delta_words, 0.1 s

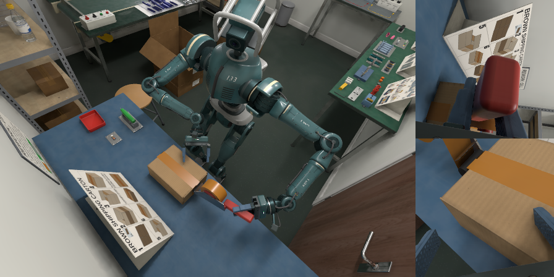R 43 903 483, 3 62 -78, -100 -4 -8, 110. L 211 825 213, -96 23 -14, -25 -95 21, 22. Base. Camera 1019, 9 82 56, 99 -11 0

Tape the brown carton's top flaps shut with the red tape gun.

R down 11 away 1 tipaway 2 tipright 2 L left 5 down 2 away 4 tipaway 2 cw 1 tipleft 2 close 22 B500500500
